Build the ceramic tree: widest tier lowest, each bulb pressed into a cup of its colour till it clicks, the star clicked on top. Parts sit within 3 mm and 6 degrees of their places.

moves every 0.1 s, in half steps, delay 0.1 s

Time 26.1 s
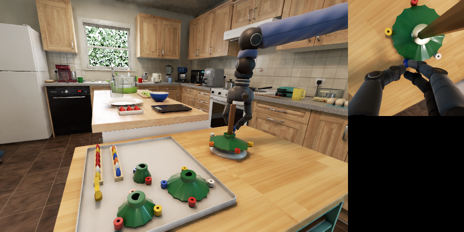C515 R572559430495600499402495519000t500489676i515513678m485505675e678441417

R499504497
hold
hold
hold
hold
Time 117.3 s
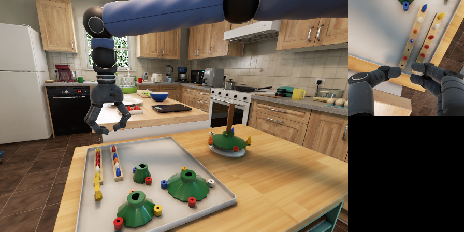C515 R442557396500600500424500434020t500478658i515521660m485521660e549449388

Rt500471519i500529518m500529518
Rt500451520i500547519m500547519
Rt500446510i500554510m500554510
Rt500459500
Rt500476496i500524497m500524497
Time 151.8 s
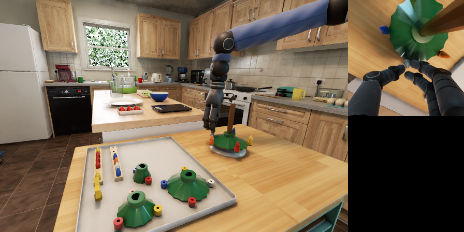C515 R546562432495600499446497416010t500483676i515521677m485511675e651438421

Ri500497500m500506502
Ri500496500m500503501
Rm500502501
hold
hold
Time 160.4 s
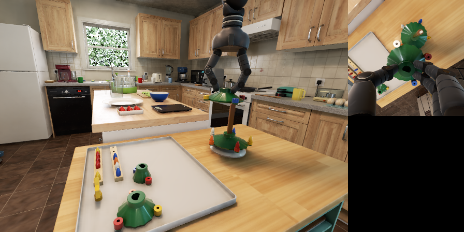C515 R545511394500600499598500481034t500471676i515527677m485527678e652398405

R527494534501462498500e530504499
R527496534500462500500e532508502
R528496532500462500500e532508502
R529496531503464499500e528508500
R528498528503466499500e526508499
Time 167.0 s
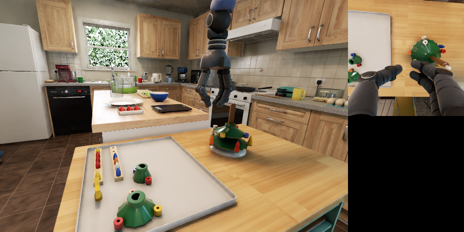C515 R532529397503600501591497541018t500479675i515520677m485520677e632406409

R410528444499496502500t500503500i500497500m500497500e401516496
R411528446500496500500t500510497i500492498m500492498e400518491
R409528447501496503500t500502500i500499500m500499500e400520487
R410530446501496503500t500496502i500502501m500503501e403518484
R411528446i500505502
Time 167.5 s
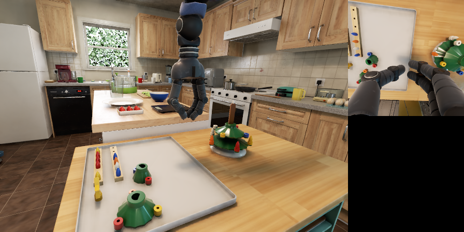C515 R507537383502600501590497545010t500484675i515517677m485516677e603409405

R410528446501496503500
R410528446
R410530446502496501500
R410530446e403528462
R410528446501496503500e407526458
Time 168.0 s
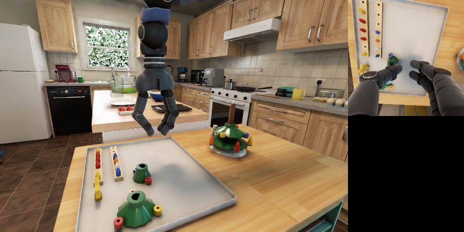C515 R482546369503600502588497547017t500479677i515519678m485519678e576416396

R411528446501496503500
R411526446
R415528448502496501500
R420528452
R433524461501498503500
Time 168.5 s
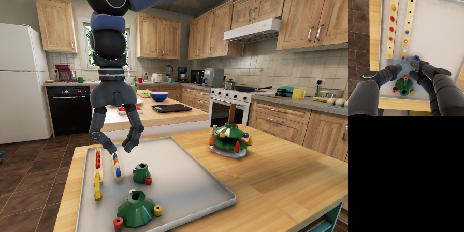C515 R459554355503600503586496550017t500479677i515519678m485519678e552424383

R451520470501498503500
R466516478
R474518484
R487522490
R495522496
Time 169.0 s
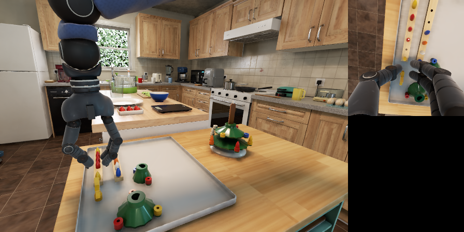C515 R450560350502600503586496551017t500479677i515519678m485519678e544429377

R501518498
R501512496
hold
hold
hold
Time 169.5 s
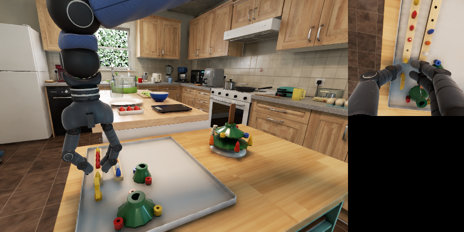C515 R450563350502600503586497551017t500479677i515519678m485519678e543431377

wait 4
R498506499
R497514501
R498522499e491516496
R498526499t500504500i500496500m500497500
R499522497t500505500m500496500
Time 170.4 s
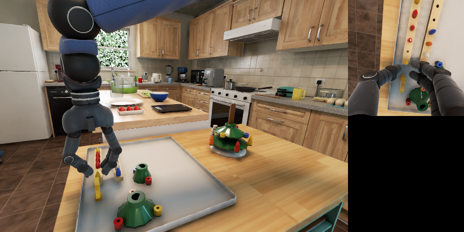C515 R449567350502600503586497551017t500480677i515519678m485519678e542434377

R501516498t500505500i500495500m500496500
R501508498t500505500i500495500m500496500
Rt500505500i500495500m500496500
Rt500505500i500495500m500496500
Rt500499500i500501500m500495500
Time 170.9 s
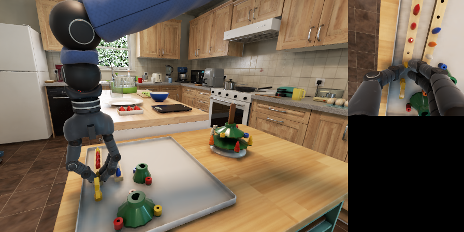C515 R449570351502600503586497551004t500487677i515513678m485513678e542435377

Ri500500499m500495500
Rt500499499m500495500
Rt500506498i500496499m500499499
Rt500510497i500493498m500498498
Rt500512496i500490497m500496497
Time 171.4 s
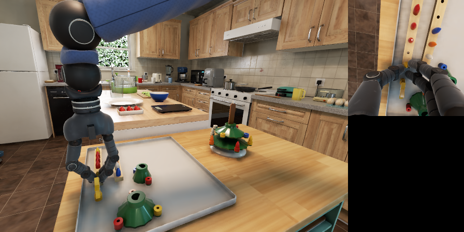C515 R449570350502600503586497551001t500487676i515514678m485507677e542435377

Rt500509496m500497498
Rt500507497i500489496
R499490497i500488496
R500480496
R500468496
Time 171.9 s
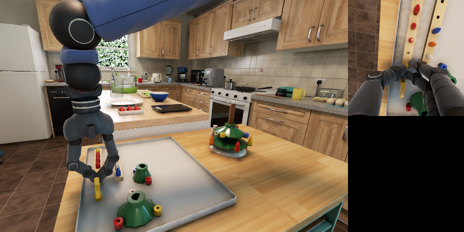C515 R449569350502600503586497551000t500490676i515514679m485505675e542434377

R501458498
R508438501
R522424509
R553438523498504499500
R581460536498508499500
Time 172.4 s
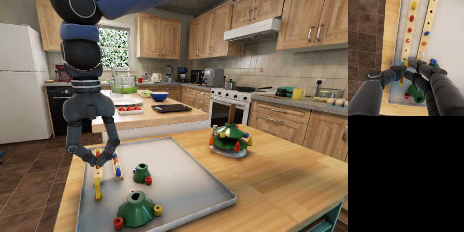C515 R453555352501600503586497551000t500490676i515514679m485505675e550424381

R597476544500508500500e579476556
R599482545501508498500e580478553
R600484545499510497500e584484554
R599484545499510497500
R599484545501510498500
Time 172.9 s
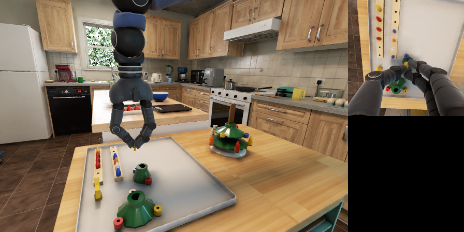C515 R478549364501600503590498543000t500490676i515514679m485505675e574418396

R601486544501508498500
R599484545501508498500
R599484545499510497500e596490535
R597484544499510497500e595490531
R597482544501508498500e598494529
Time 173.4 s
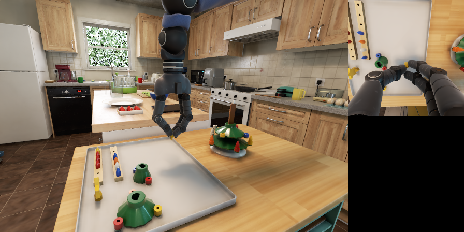C515 R505546377502600502594498535000t500490676i515513679m485505675e601415407

R599482543501508498500e601498526
R599484543501508498500i500488495e603500523
R599484545501510498500e606500520
R597484544501510498500e604502515
R592484540499508497500e601504509
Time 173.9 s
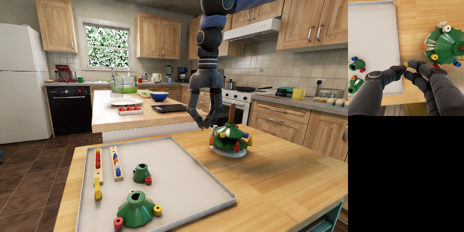C515 R532542390502600503596497527000t500490676i515513679m485505675e630414413

R582486536499506497500
R563496526501506498500
R538506517
R517516507501502498500
R504522500
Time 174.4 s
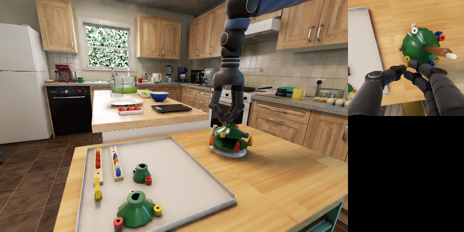C515 R549541398502600502597497523000t500490676i515513679m485505675e646416414

R501520496
R501512496
hold
hold
hold
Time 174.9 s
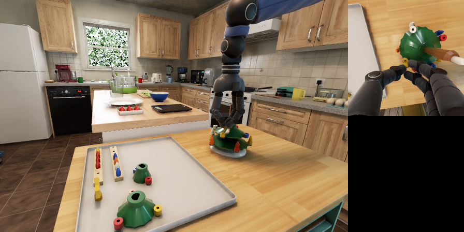C515 R550546398503600502597497522000t500490676i515513679m485505675e646418415

hold
Rt500506498i500487494
R499498497
hold
hold
hold
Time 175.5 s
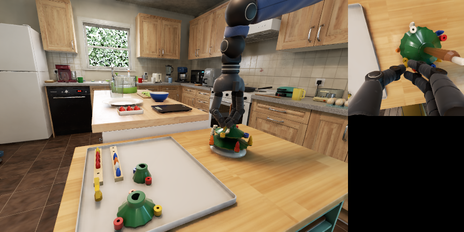C515 R550546398503600502597497522000t500489677i515512678m485505675e645418415

R499498497503500499500
R497502497503500497500
R495506496507500494500
R493508497507500492500
R494506498507500494500
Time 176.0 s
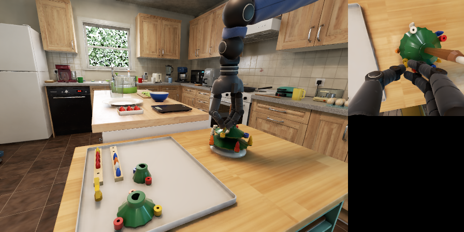C515 R549547398507600506597492522000t500489677i515512678m485505675e639417415

R496504499504500495500
hold
hold
R501500496
R502504494e497502501
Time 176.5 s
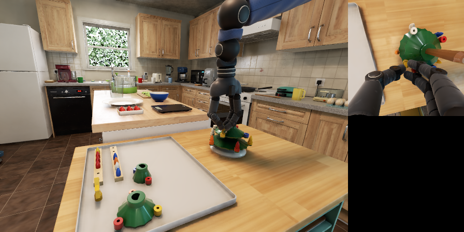C515 R549548399509599507597490522000t500489677i515512678m485505675e636417415

R501506496
hold
R501504498
Ri500489496
hold
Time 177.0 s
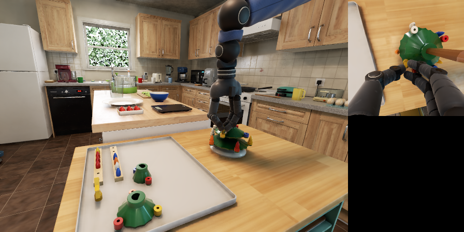C515 R549549398509599508597490522000t500489677i515512678m485505675e635417414

hold
hold
R501496496
R501490496
R503486499
R505486498
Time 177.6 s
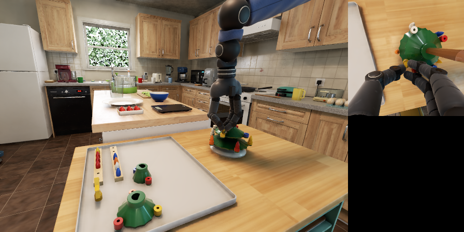C515 R549548398509599508597490522000t500489677i515513678m485505675e636416414

R503490497
hold
hold
hold
hold
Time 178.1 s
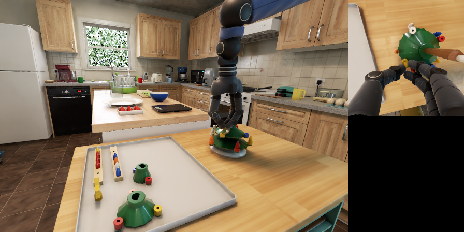C515 R549547398509599507597490522000t500489677i515513678m485505675e637416414

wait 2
R501498498499500502500
R501498498497500503500
R501500498492500505500
R500500500489500506500
R501500503492500505500
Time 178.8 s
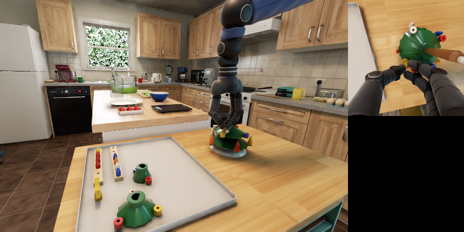C515 R549547398506600503597493522000t500489677i515513678m485505675e642418415

R500500500494500504500
hold
hold
hold
hold
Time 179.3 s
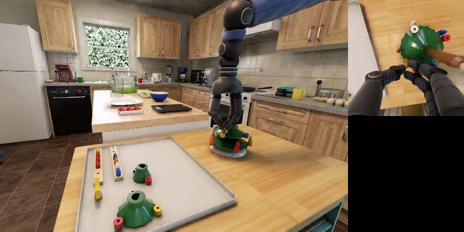C515 R549548399504600499597496522000t500489677i515513678m485505675e644420416

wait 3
R500500496
R500502496
R500502496
R501502496
R501502496
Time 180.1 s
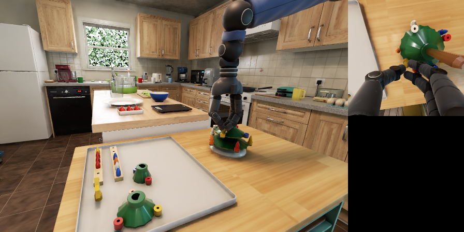C515 R549549399504600500597496522000t500489677i515513678m485505675e644420416

R500502496
hold
hold
R501500498
hold
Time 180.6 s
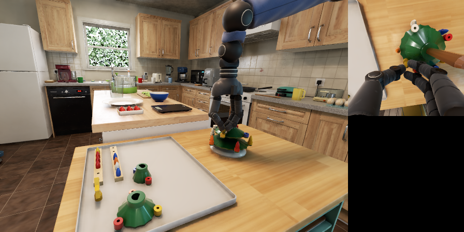C515 R549549399504600500597496522000t500489677i515513678m485505675e644420416

hold
hold
R499504497t500513494i500484493m500495498
R499508497t500519491i500480491m500491496
R500510496m500491496
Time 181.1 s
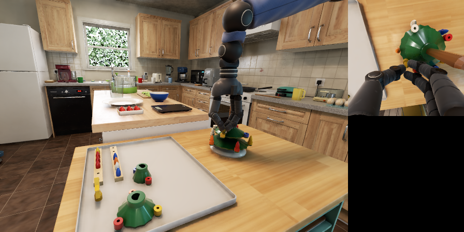C515 R549550399504600500597496522000t500489676i515512678m485503675e644421416

R500514496t500518491i500479490
R501522496
R501526496
R501528496t500520490i500481493e498516506
R503530497e498516506
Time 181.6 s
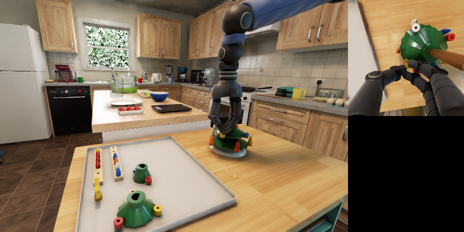C515 R549552398504600500597496522000t500491675i515513677m485501674e643422417

R503524497e504514506
R503522497t500514493i500485496m500495498
R503516497t500505498i500495499m500498499
R503508497t500499500i500501500m500501500
R503502497t500498500i500502500m500502500
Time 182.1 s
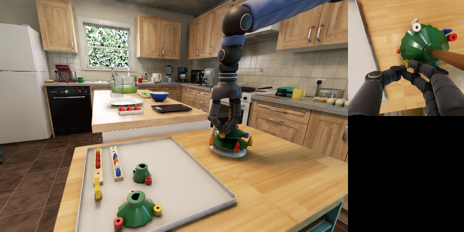C515 R549552399504600501597496522000t500490675i515514677m485502674e642422416

R503496497497500501500t500497500i500503500m500504500
R503494497t500496500i500504500m500505500
Rt500491501i500507501m500512503
Rt500490501m500512503
Rt500493501i500502501m500511503
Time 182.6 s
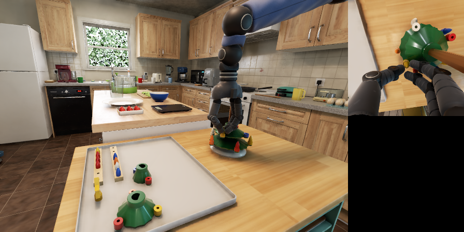C515 R549552399503600499597497522010t500482676i515520677m485510675e644422416

R499496497t500498500i500498500
Rt500501500m500504501
Ri500498500
hold
hold
R499488497
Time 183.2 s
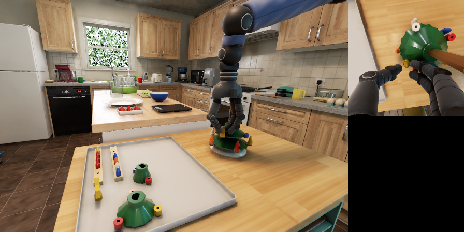C515 R549552399503600499597497522018t500479676i515520678m485519678e644422416

R497474497
R491456495500498500500
R479448492500496500500e489472489
R447468486501490498500e448476491
R415496480501484498500e410490495
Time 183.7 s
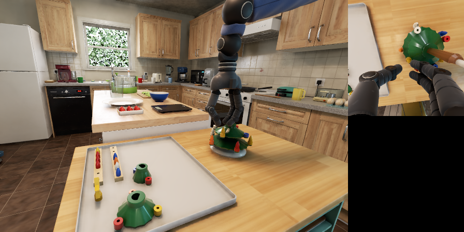C515 R544543397503600499596497526018t500479676i515520678m485519678e640416414

R398514475502482501500e393500493
R396514475502482501500
R401512474502480501500
R400510476501480503500
R400514476501482503500
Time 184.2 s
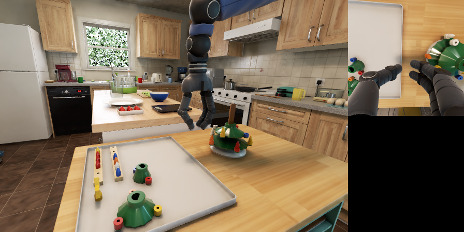C515 R516547392504600501590496543018t500479676i515519678m485519678e611416411

R400514476501482503500e402512477
R399514474501480503500e404510471
R398512475501480503500
R400514476501482503500
R400512476501482503500
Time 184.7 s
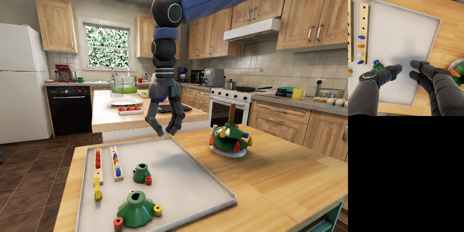C515 R489551386503600502581497558018t500479676i515519678m485519678e584419402

R400512476501482503500
R400514476503482503500
R404514476503482503500e414518452
R412512479501482503500
R429510483501486503500
